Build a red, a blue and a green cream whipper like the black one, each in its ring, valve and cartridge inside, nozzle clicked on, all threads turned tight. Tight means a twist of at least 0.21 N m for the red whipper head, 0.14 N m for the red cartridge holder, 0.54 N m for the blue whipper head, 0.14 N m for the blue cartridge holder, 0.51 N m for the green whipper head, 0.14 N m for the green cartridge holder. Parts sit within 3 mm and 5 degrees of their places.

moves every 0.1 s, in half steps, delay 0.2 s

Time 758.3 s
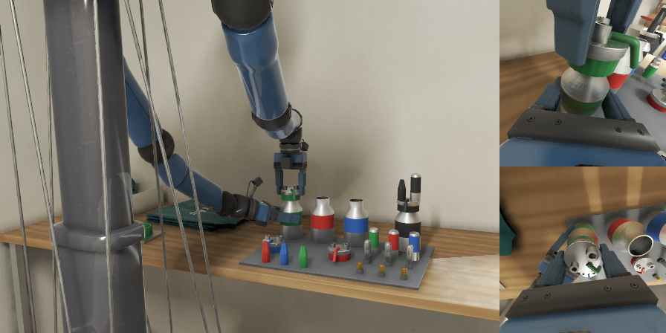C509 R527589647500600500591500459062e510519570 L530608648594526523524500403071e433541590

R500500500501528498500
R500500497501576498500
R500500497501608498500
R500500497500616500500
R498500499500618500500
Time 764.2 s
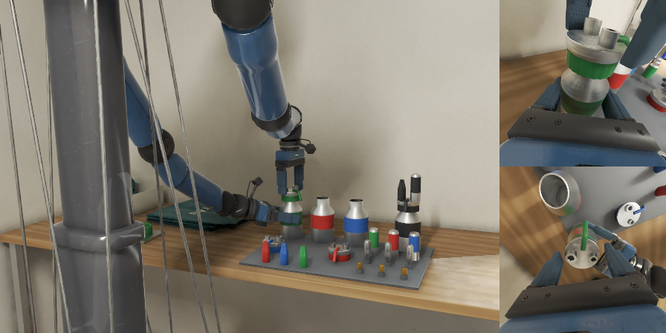C509 R527589647500600500463500407078e510519570 L530608648594526523524500403071e433541590

hold
hold
R500500500500500500474
hold
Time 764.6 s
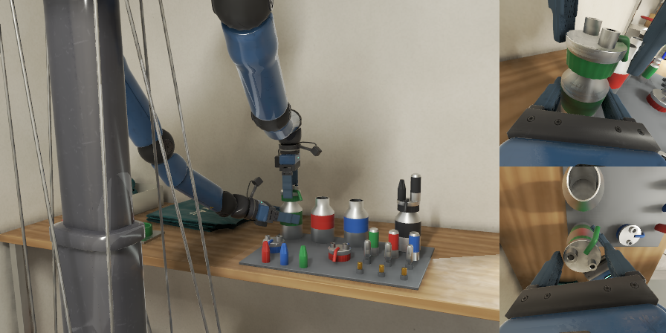C509 R527590647500600500473500404078e510519570 L530608648594526523524500403071e433541590

hold
hold
hold
hold
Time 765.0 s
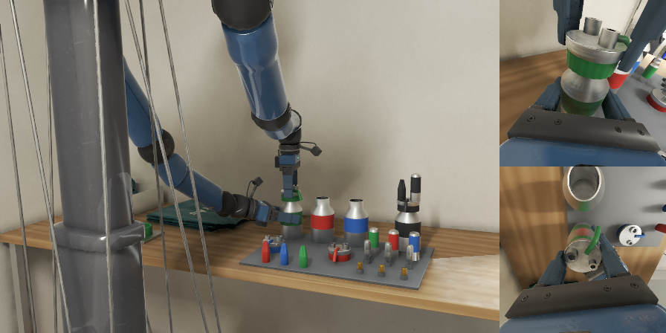C509 R527590647501600500473500404062e510519570 L530608648594526523524500403071e433541590

R500498497500510500500
R498498499500550500500
R498498499502594501500
R498498499502612501500
R498500499500616500500
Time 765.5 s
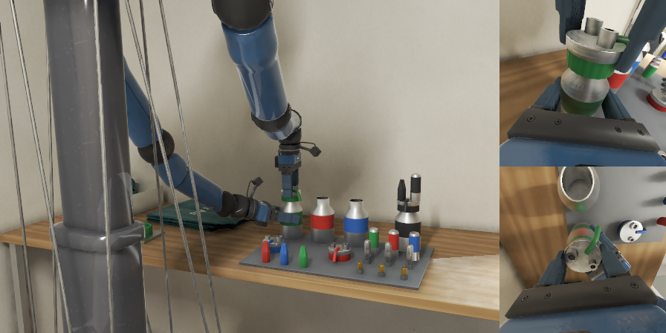C509 R527590647500600500440500420062e510520570 L530608648594526523524500403071e433541590

R500500500500618500500
R500500500500618500500
R500498500500616500500
R498498499501618498500
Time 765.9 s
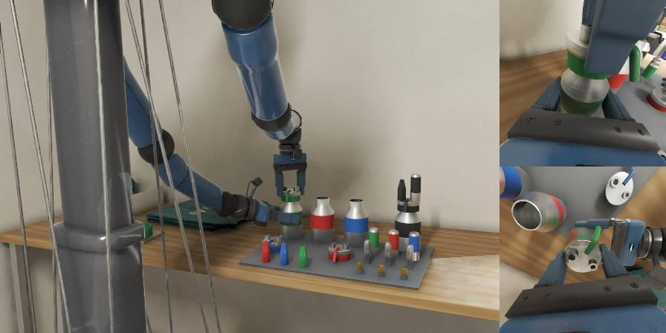C509 R527590647500600500401500485062e510519570 L530608648594526523524500403071e433541590

R498498499501618498500
R498500499500616500500
R498500499500618500500
R498500499498618499500
